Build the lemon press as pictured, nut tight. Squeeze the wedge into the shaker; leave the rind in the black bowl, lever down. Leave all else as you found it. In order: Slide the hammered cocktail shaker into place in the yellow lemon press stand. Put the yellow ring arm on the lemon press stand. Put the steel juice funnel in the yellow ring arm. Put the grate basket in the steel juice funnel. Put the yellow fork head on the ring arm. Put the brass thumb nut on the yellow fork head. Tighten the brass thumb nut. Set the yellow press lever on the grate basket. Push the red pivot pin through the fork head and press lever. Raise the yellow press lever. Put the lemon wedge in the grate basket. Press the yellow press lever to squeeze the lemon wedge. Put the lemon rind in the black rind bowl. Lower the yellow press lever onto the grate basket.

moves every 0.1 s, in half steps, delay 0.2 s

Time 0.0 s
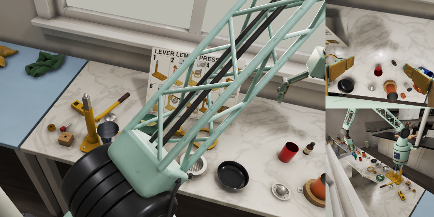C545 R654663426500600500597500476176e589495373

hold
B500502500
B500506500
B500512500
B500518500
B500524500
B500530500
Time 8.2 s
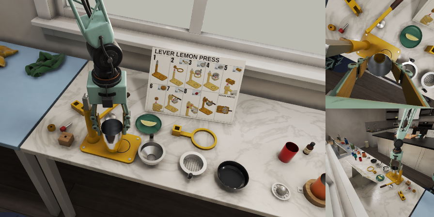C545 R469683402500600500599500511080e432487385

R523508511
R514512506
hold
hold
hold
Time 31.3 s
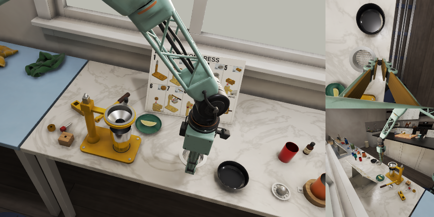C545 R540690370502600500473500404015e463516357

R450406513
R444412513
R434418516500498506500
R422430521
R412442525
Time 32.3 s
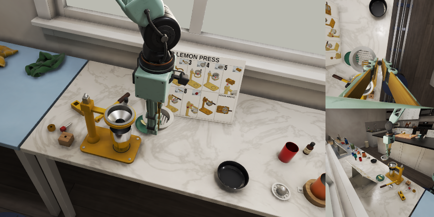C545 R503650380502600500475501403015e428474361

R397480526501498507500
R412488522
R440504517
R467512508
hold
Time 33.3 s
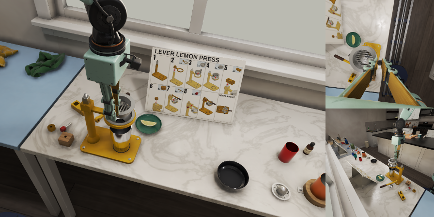C545 R472646388499600500476500403015e411463365

R499500501
hold
hold
hold
R500522500
R500544500501504501500
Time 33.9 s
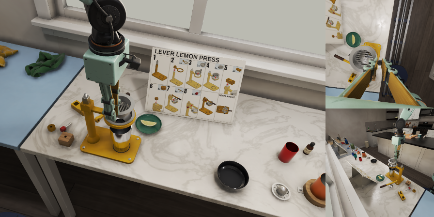C545 R472646388499600500476500403015e411463366

R500552500
R499542499501502499500
R497530500
R501520501
R501508501
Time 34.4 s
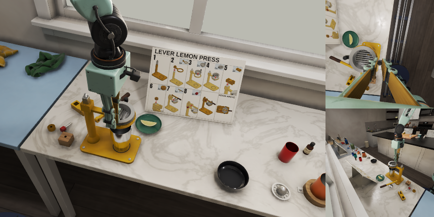C545 R471657388498600500474500403015e418469368

R500502500
hold
hold
R500502500500500500540
R500502500500500500540
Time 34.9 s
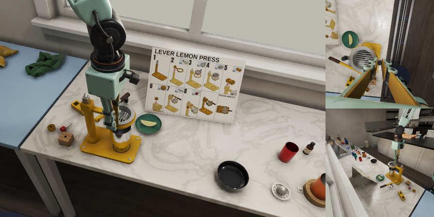C545 R471659388499600501474500403015e420470369

R500500500500500500540
R500500500500500500532
hold
hold
R498486504
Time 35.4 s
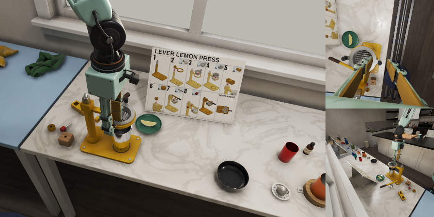C545 R471659388499600501474500403060e420470369

R498460513499500499500
R497450538497504497500
R496464573499508499500
R494480597500510500500
R490484603500510500500
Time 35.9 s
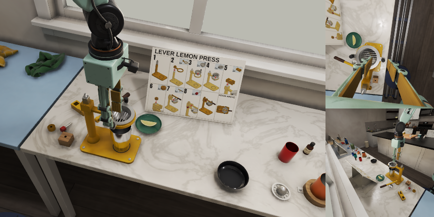C545 R471651394501600500472500404060e414466370

R481484601501512501500
R472488601501512501500
R462492596503512500500
R451494592503512500500
R444500588504512502500
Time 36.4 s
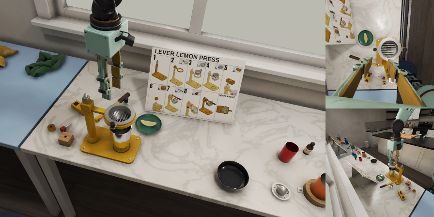C545 R466647421501600498462498407060e408467384

R436510584504512502500
R434522576504512502500
R431538567504512502500
R433556555504512502500
R437568541504510502500
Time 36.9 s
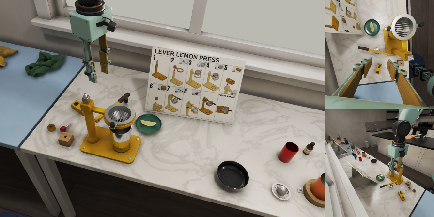C545 R450649444501600498451499413060e399468398

R440580529504506502500
R445586523504506502500
R444588518503506503500
R445588517503506500500
R445588517503506500500
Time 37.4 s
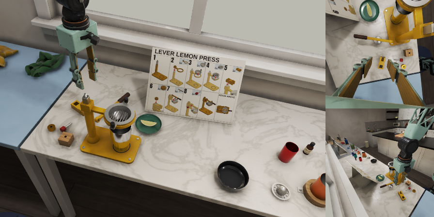C545 R433670453501600499444499417060e398477415

R445586517503506500500
R452576516
R461560511501504501500
R476536506
R490514504
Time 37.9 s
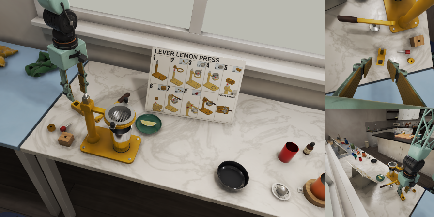C545 R420692458501600499440500420060e400492432

hold
hold
hold
R501520499
R501542499
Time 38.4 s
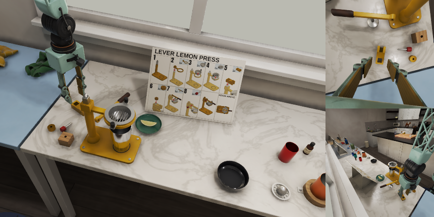C545 R418695458500600500440500420060e400496436

R501554499
R499550499
R500542500
R500534500
R500518500
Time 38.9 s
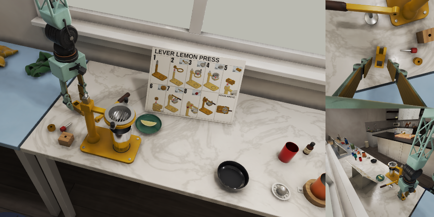C545 R418706458500600499440499420060e404505440

hold
R500500500
hold
R500500500500500500460
R500500500500500500460
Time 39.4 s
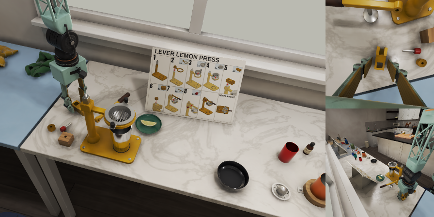C545 R418710458500600500440500420060e406509443

R500500500500500500460
hold
R500500500500500500460
R500500500500500500464
R500494500
R500470500
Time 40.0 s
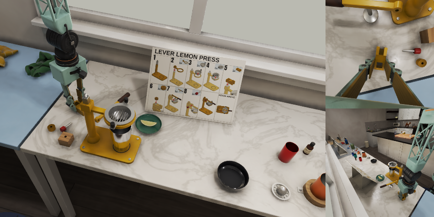C545 R418710458500600500440500420036e406509443

R502440496
R508416485500496500500
R515406475500492500500
R519404470499492501500
R519404467499494501500
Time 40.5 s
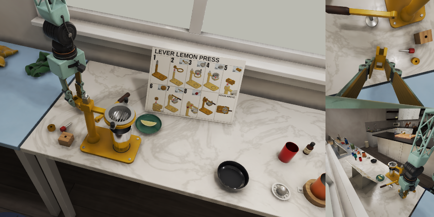C545 R418698456501600500441501420035e403498436

R520406468497492503500
R520408466496492501500
R525410462497490500500
R529414455497488500500
R534420445497486500500
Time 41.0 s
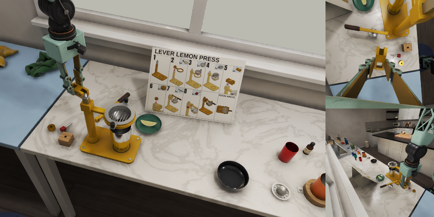C545 R424673448500600501447501415035e396477416

R537428440497486500500
R542436433497484500500
R546442429497482500500
R546446426497482500500
R546450426496482498500
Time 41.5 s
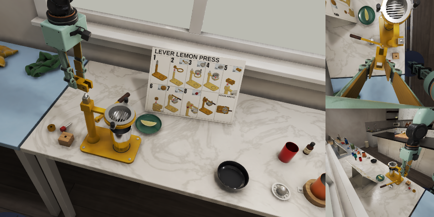C545 R433652433501600502459502409035e392462395

R545462427496482498500
R543480434496484498500
R528510459496490498500
R511534485
R503530500
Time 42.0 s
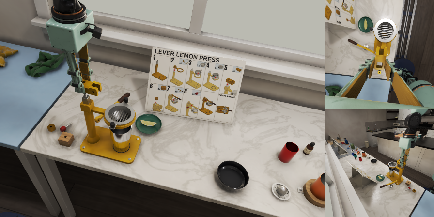C545 R445640413500600502475502403035e392456378

hold
hold
hold
R500502500
hold
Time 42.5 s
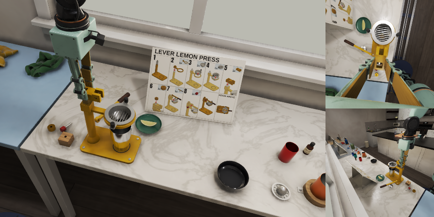C545 R446645411501600500476500403035e396458380

hold
R500500500
hold
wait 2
R501504501
R503508500
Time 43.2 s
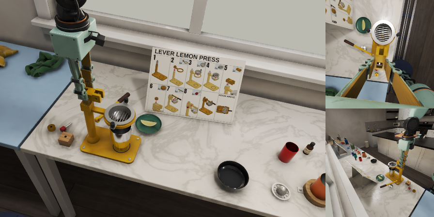C545 R446645411501600500476500403035e396458380

R503512500
R500510500
R500506500
hold
hold
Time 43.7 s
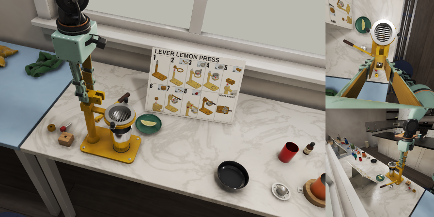C545 R446648412501600500476500403035e398460381

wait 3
R500498500
hold
hold
R500498500
hold
R500506500
R500520500
R500528500
R500522500
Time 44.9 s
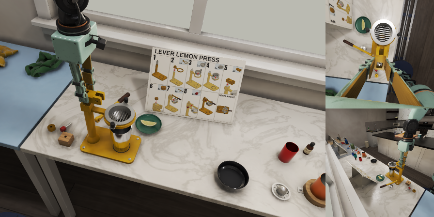C545 R446649411501600500476500403035e398460381

R500512500
hold
hold
hold
R500502500499500499519
hold
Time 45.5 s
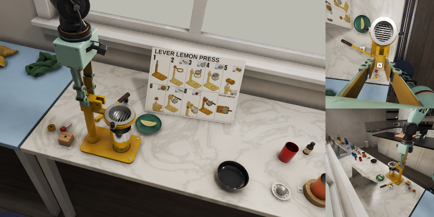C545 R446653411501600500476500403035e402463383

hold
hold
hold
hold
R499482501501498501500
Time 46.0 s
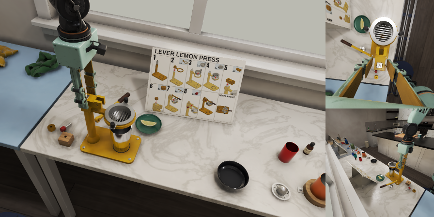C545 R446653411501600500476500403055e401463384

R499452501501496501500
R489442502500482500500
R471462507499458501500
R461486511499440501500
R458498511499436501500
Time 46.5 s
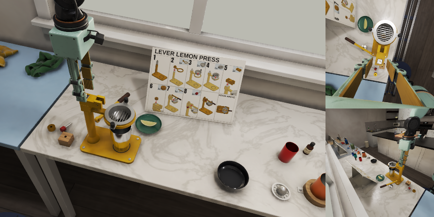C545 R444644412501600500486500401055e395458380

R458500511500436503500
R458502511500434503500
R460502509501436501500
R458502511501436501500
R458504511499436501500
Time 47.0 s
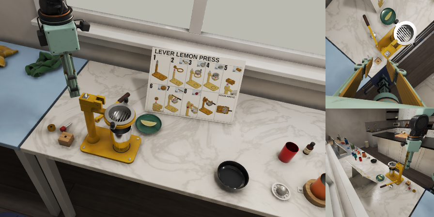C545 R433644415501600500546499411055e388455381

R460504509499436501500
R458506511500438503500
R458512511501438501500
R458518511501436501500
R459524508500436503500
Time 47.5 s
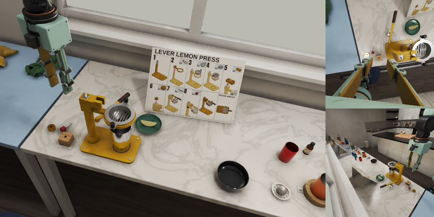C545 R422645418501600500589499454055e383454384

R461534511500436503500
R460548512500436503500
R460564509501440501500
R464582508501446501500
R467596508501450501500
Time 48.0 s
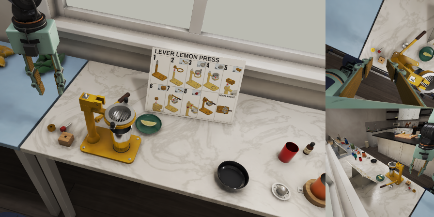C545 R411655421501600499599499513055e383457393

R470600508501452501500
R473590506501460501500
R480570505501470499500
R484558503501474499500
R483552502501476499500
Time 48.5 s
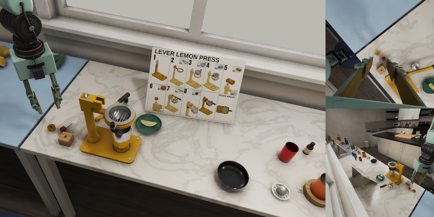C545 R403679423500600500584501555055e396475414

R484552503500476500500
R486550502500476500500
R491534502501484499500
hold
hold
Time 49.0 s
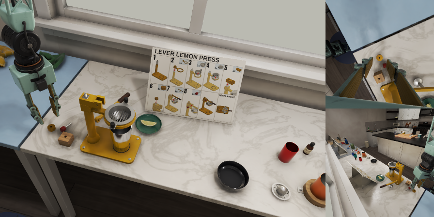C545 R399694423500600499570500572055e402490428

hold
R499522501
R497542500
R499554501
R499552499
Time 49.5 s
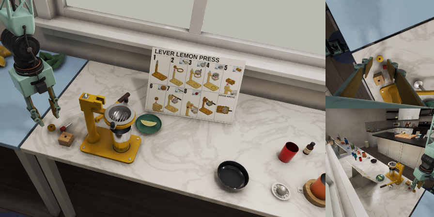C545 R398697423501600500569500572055e403493431

R500544500
R501534501
R500516500
hold
hold
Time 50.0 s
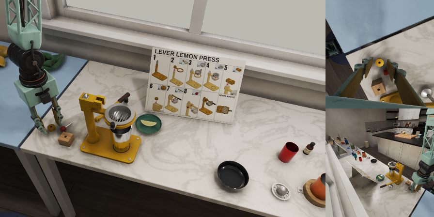C545 R398709424500600500569500572055e410507439

R500500500500500500460
R500500500500500500460
R500500500500500500460
R500500500500500500460
R500500500500500500469
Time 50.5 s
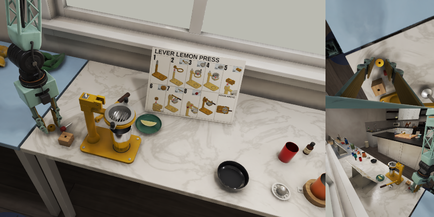C545 R398709424501600500569500572036e410508439

hold
R500496500
R501470499
R504440499500496500500
R514414495499490501500
R524404494499484501500
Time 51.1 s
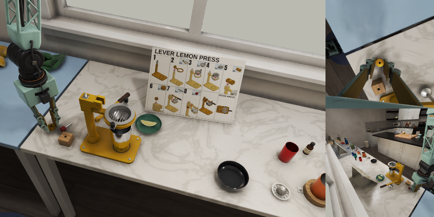C545 R398707424501600500569499572031e409505437

R530400492499480501500
R532404490499480501500
R529418493499482501500
R524432494500484500500
R523442496500486500500
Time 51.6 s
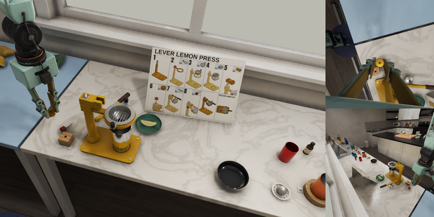C545 R405681422500600500558499582031e399479416

R534432490500480500500
R547420487499470501500
R559418485497462500500
R569424484499456499500
R577432481499454499500
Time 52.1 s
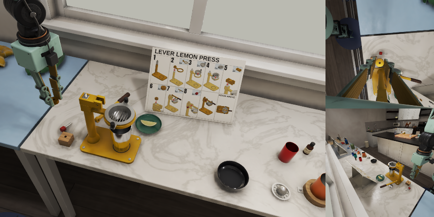C545 R413662420500600501540499591031e391463398

R583436479499450499500
R583440479499448499500
R582442477499448496500
R567458482499458496500
R549476488497470497500
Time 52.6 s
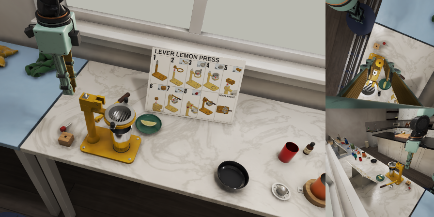C545 R434643415499600501496499600031e389455380

R527492494497484497500
hold
R500500500500498497500
hold
hold
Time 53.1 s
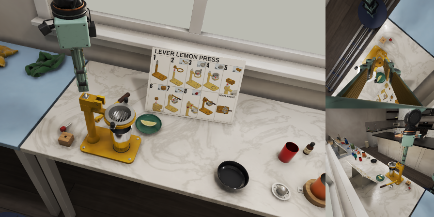C545 R445637412500600501473499596031e390454376

R501516501
R501532501499500501500
R503532500
R500522500
R499516499
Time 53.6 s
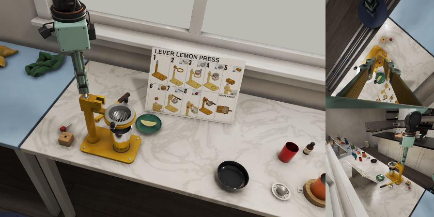C545 R445640412500600500472500596031e392455377

R500514500
R500508500
hold
hold
R500502500500526500500
